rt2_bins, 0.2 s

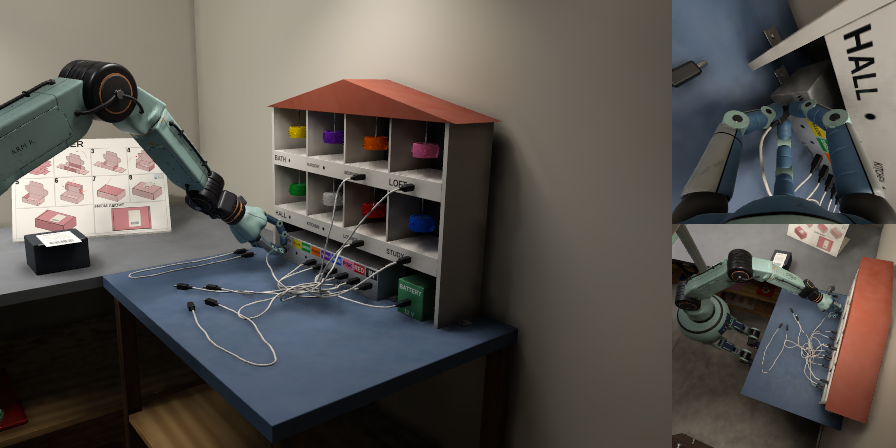R 710 239 43, 77 3 -64, 35 -85 39, 11, tips 0 -10 147, 13 7 147, -13 8 146. Base. Camera -17 -975 454, 58 78 -24, 80 -59 1

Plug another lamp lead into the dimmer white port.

0 129 127 129 128 129 142 255 128 128 128 128 128 128 128 128 128 128 128 128
